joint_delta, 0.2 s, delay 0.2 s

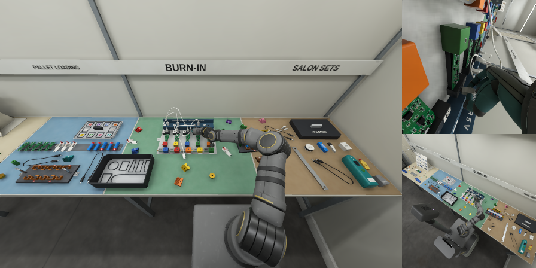R joints 27 68 51 90 -35 -12 -91, 648 181 43, 82 -2 -57, 6 100 4, 0, tips 9 31 89, 15 48 92, 6 38 53. Torso joints 548. Base. Head 0 48. Camera 18 159 699, 67 0 -74, 0 -100 0

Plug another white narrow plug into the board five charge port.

R531539535491471532509501t509521487i506477481m500500499 B500500500
